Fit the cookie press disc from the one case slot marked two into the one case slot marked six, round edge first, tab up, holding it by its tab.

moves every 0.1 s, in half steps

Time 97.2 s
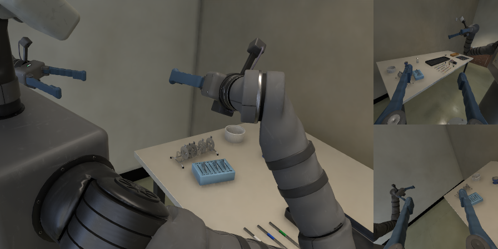C528 R512571428470529591592534519124e566619332 L422599487596510474473505404124e340648445

L500500500500500500489
L516506501500498502500
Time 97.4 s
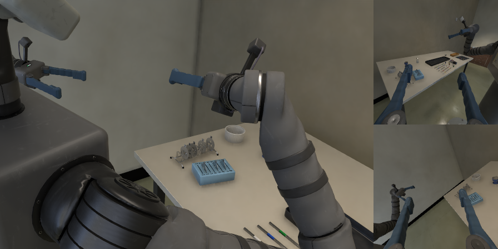C528 R512571428470529591592534519124e566620332 L422599487596510474473505404124e340648445

L544514503499492506477
L577526507498488513500
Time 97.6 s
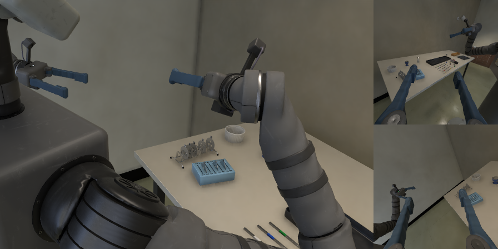C528 R512571428470529591592534519124e566619332 L426600487596512476475504403101e341648445

L604536509497484515489
L620544510497482517500
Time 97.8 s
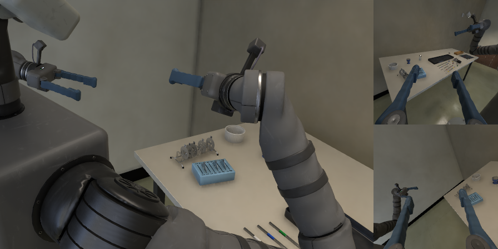C528 R512571428470529591592534519124e566619332 L434603488597516479479502402090e342649447

L629550510499480516488e543514522
L630552508500480518500e546514525
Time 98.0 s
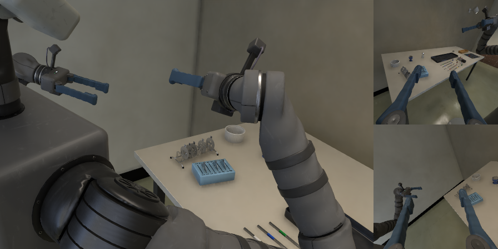C528 R512571428470529591592534519124e566619332 L445607489597521484484501401078e345650448

L630556508500480518488e551514528
L628558508497480517500
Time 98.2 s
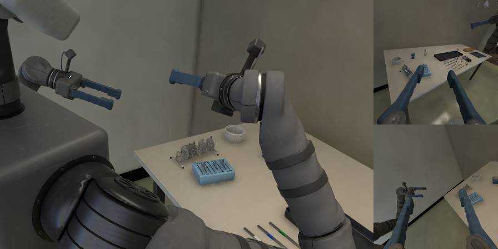C528 R512571428470529591592534519124e566619332 L455611490596526489489500401066e349651451

L628562508497480517489
L626564509499480516500
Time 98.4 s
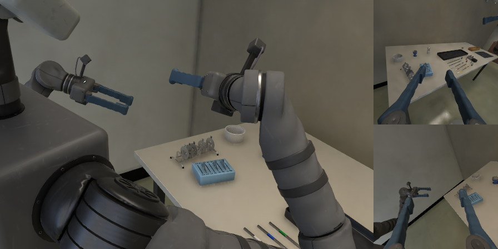C528 R512571428470529591592534519124e566619332 L465616490595530493494499400055e354651453

L626566509500480518488e570510533
L624568509500480518500e580512531
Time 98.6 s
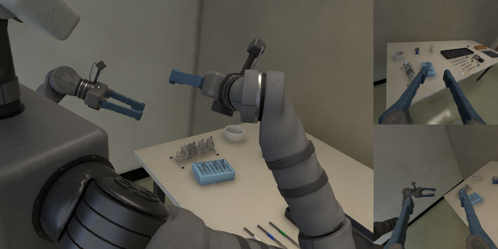C528 R512571428470529591592534519124e566619332 L475622491594535498499498400043e359652456

L624570509498480519488e587514527
L622572510498480519500e592514522
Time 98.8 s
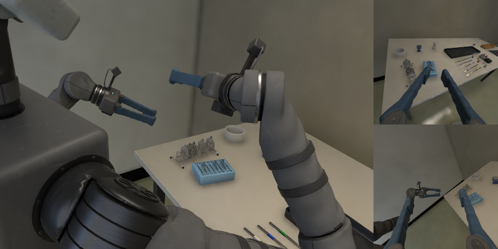C528 R512571428470529591592534519124e566619332 L485627492592539503504498400031e366653458

L620574510500480518489
L620576510500480518500
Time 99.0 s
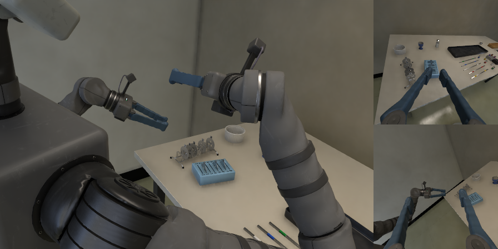C528 R512571428470529591592534519124e566619332 L495633493590544507509498400020e373654460

L619578510500480518500
L617582511498480519500
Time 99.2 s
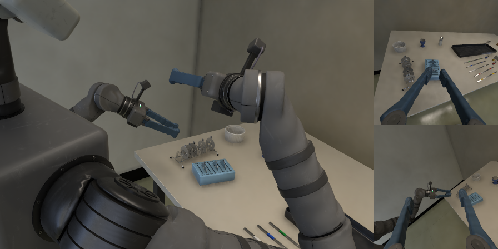C528 R512571428470529591592534519124e566619332 L504639493587548512514498401020e381655461

L614586509498480519500e592496512
L608586508498480519500e568466541
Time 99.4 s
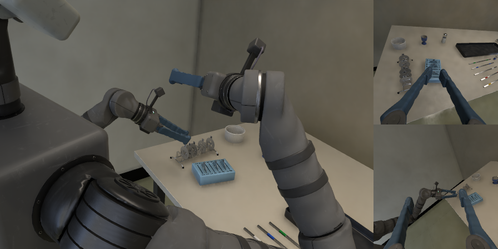C528 R512571428470529591592534519124e566619332 L513646494583553515519498402020e389655461

L598584510500480518500e541426581
L576578513499482516500e524406595
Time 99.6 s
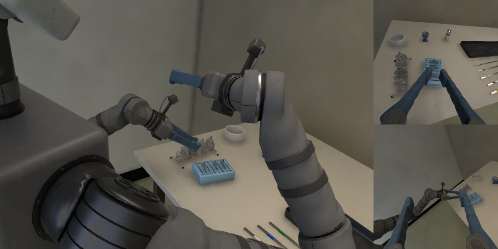C528 R512571428470529591592534519124e566619332 L522652494580557519524499403020e394651466

L552568516501484514500e516406587
L529550514500488510500e511430561
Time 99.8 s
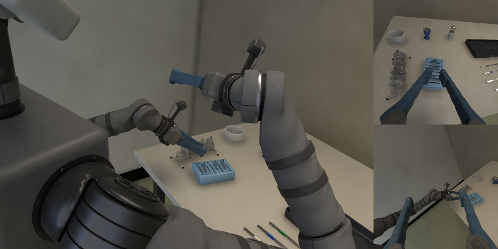C528 R512571428470529591592534519124e566619332 L526657495577560523529500404020e395643474

L514530509e505456536
hold
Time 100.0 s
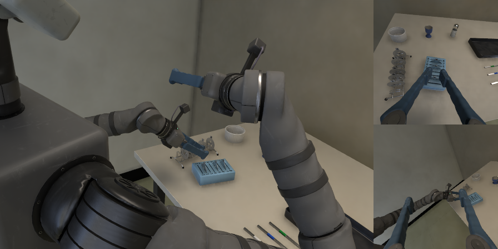C528 R512571428470529591592534519124e566619332 L527660496575561525531500405020e396639477

hold
hold
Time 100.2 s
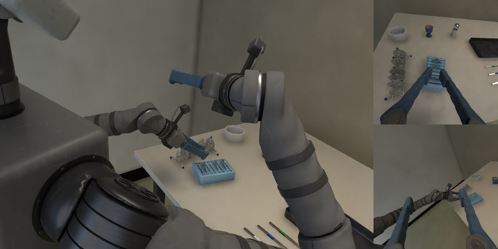C528 R512571428470529591592534519124e566619332 L527660496575561525531500405020e396638478

hold
L500502502
L507510503e504498501
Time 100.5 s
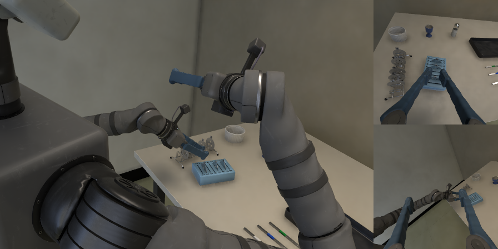C528 R512571428470529591592534519124e566619332 L527660496575561525531500405020e396638478

L513520503e509496502
L519528502e511494504
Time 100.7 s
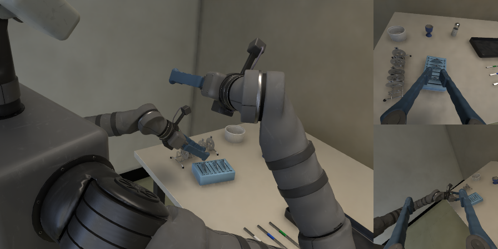C528 R512571428470529591592534519124e566620332 L528662497575561525531501405020e397637478

L519534502500498500500e511494504
L513532502e507496503
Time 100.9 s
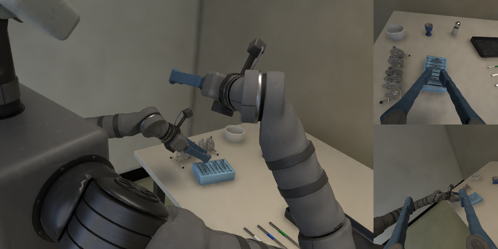C528 R512571428470529591592534519124e566619332 L530665497575561525531500405020e398637479

L506530501e502498502
L502524500
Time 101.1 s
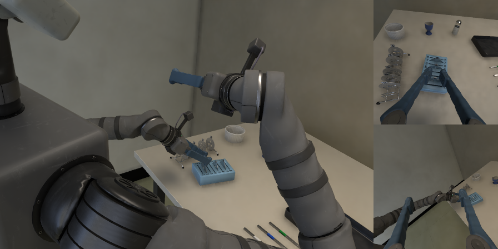C528 R512571428470529591592534519124e566619332 L530667497575561525531500405020e398637479

L500520500
hold
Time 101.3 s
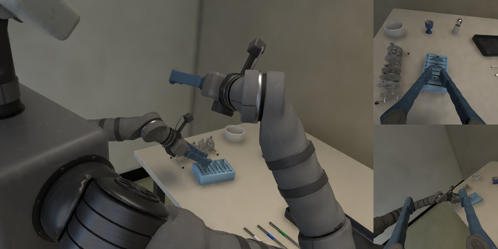C528 R512571428470529591592534519124e566619332 L530668497575561525532500405020e398637478

hold
hold
L500502500500500500480
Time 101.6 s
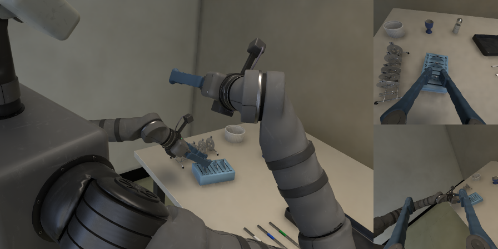C528 R512571428470529591592534519124e566619332 L530669497575561525532500405020e398637478

hold
hold
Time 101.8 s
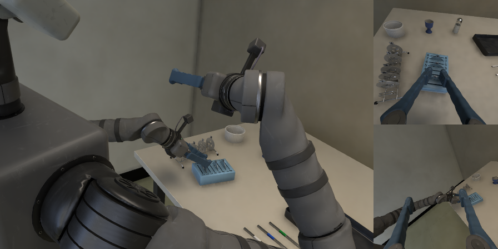C528 R512571428470529591592534519124e566619332 L530669497575561525532500405020e398637478

hold
hold
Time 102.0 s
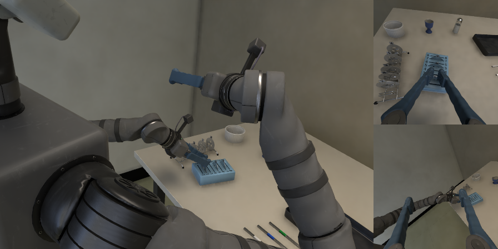C528 R512571428470529591592534519124e566619332 L530669497575561525532500405011e398637478

hold
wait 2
L500488500
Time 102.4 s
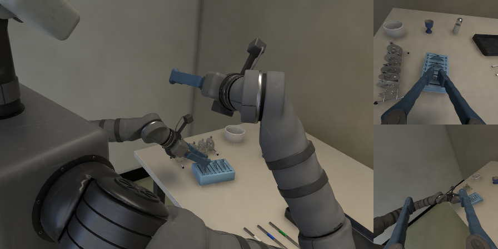C528 R512571428470529591592534519124e566620332 L530669497575561525532500405011e398637478

L500474500
L500454500
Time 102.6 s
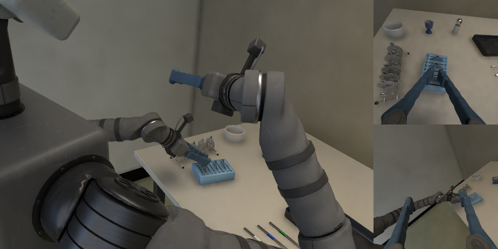C528 R512571428470529591592534519124e566620332 L530668497575561525532500405011e398637479

L500440500
L504430501e507462525
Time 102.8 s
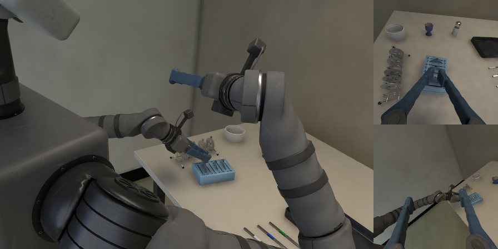C528 R512571428470529591592534519124e566620332 L530663497575561525532501405011e398635480

L511428504
L524438509
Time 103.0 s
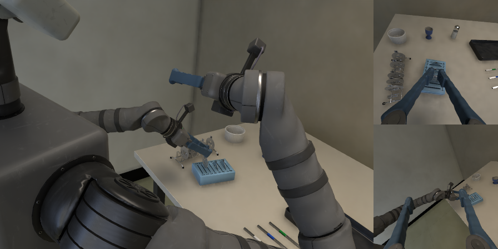C528 R512571428470529591592534519124e566620332 L531657497575561525532501405011e399632482

L542450514
L557468519
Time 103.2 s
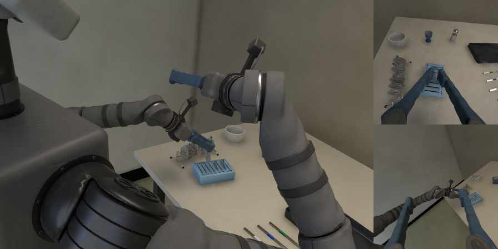C528 R512571428470529591592534519124e566619332 L533653498575561525531500405011e402629483

L564484522
L559498519
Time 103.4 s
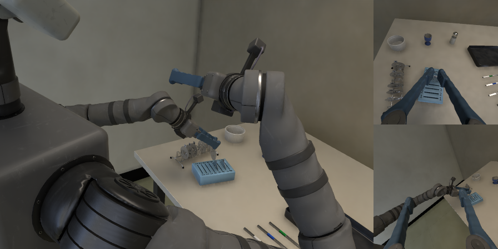C528 R512571428470529591592534519124e566619332 L538651500575561525531500405011e407627483

L546506513
L528508508
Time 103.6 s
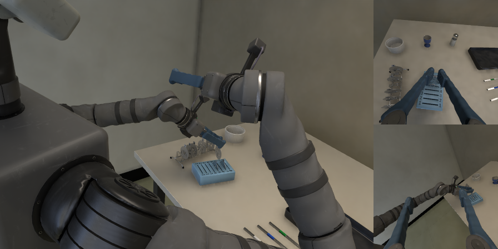C528 R512571428470529591592534519124e566619332 L543652501575561525531500405011e412627482

hold
hold
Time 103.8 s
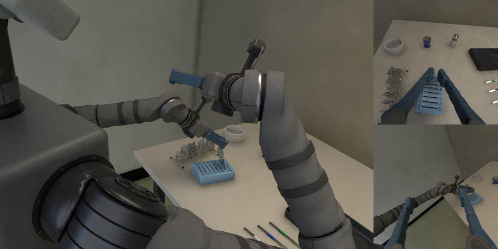C528 R512571428470529591592534519124e566619332 L544652501575561525532500405011e413627482

hold
hold
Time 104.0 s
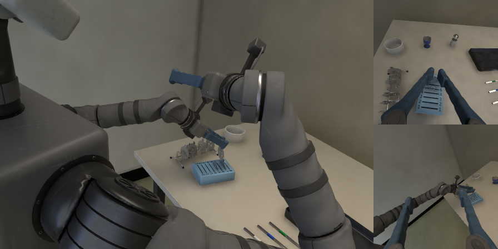C528 R512571428470529591592534519124e566619332 L544652501575561525532501405011e413627482

L500512500
L500524500
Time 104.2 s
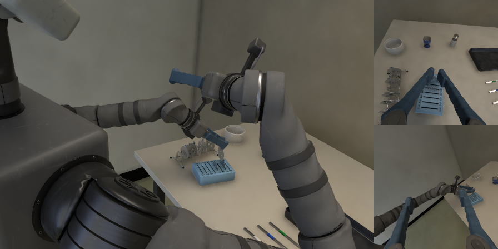C528 R512571428470529591592534519124e566619332 L544653502575561525532500405011e413627482

L500534500
L500536500
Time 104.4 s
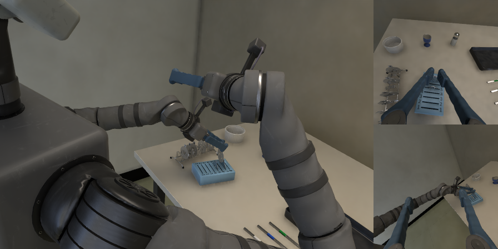C528 R512571428470529591592534519124e566619332 L544656502575561525532501405011e413629481

L500532500
L500526500
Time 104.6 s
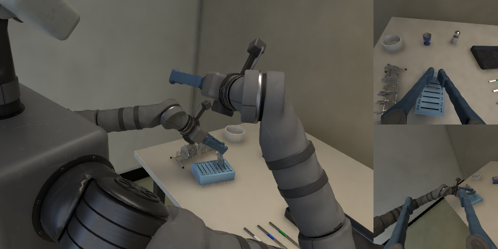C528 R512571428470529591592534519124e566619332 L544658501575561525531501405011e413630480

L500520502
L500514500
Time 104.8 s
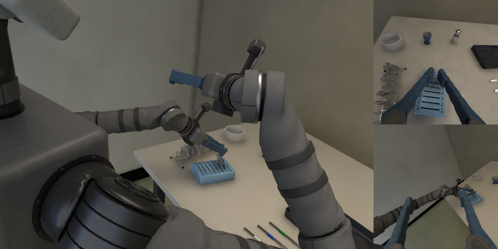C528 R512571428470529591592534519124e566619332 L544660502575561525532500405011e413631480

L500512500
L500512500
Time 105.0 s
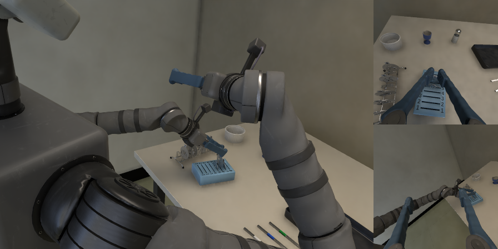C528 R512571428470529591592534519124e566619332 L544661502575561525532501405011e413631479

hold
hold
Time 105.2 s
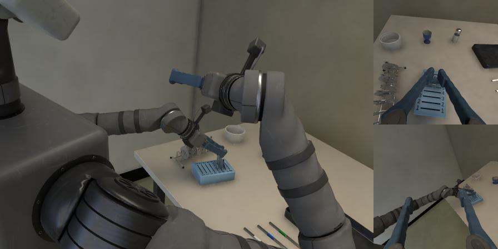C528 R512571428470529591592534519124e566619332 L544662502575561525532501405011e413632479

hold
hold
L500512500
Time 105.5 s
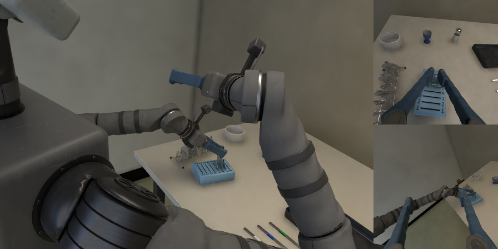C528 R512571428470529591592534519124e566619332 L544662502575561525532501405011e413632479

L500524500
L500534500
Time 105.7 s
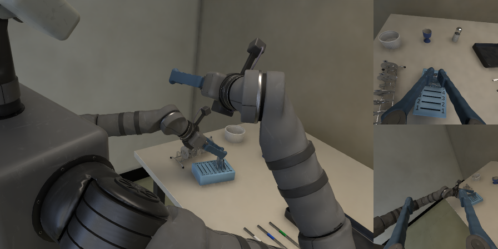C528 R512571428470529591592534519124e566619332 L544664502575561525532500405011e413632479

L500536500
L500530500
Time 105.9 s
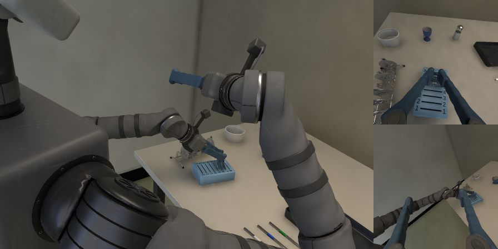C528 R512571428470529591592534519124e566619332 L544667502575561525532500405011e413634478

L500524498
L500514500
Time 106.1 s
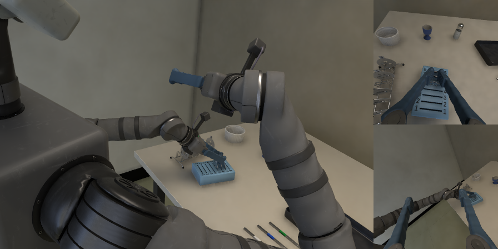C528 R512571428470529591592534519124e566619332 L544669502575561525532500405011e412635477

hold
hold
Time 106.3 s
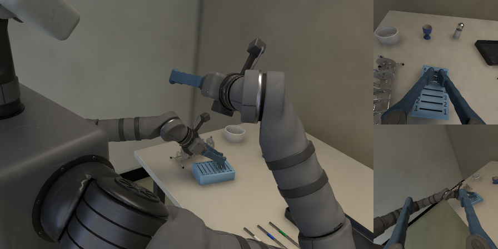C528 R512571428470529591592534519124e566619332 L544669502575561525532500405011e412635477

hold
L500500500500500500511
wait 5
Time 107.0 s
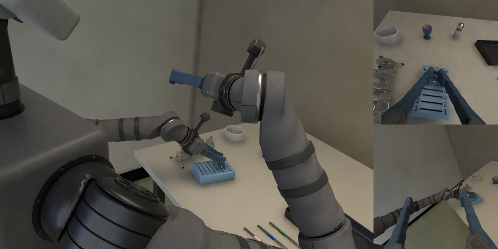C528 R512571428470529591592534519124e566619332 L544669502575561525532500405014e412635477

hold
hold
L498494500
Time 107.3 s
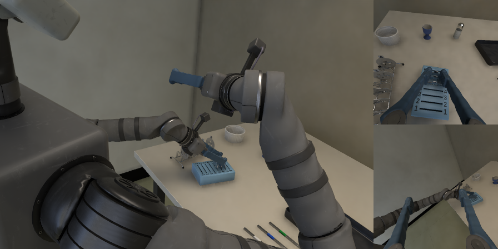C528 R512571428470529591592534519124e566619332 L544669502575561525532500405022e412635477

L496480499
L489460496500500500539
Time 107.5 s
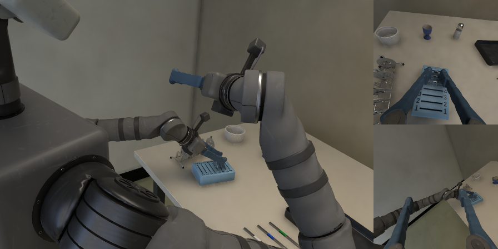C528 R512571428470529591592534519124e566619332 L544668502575561525532500405022e412635477

L476438491
L456424485500500500540
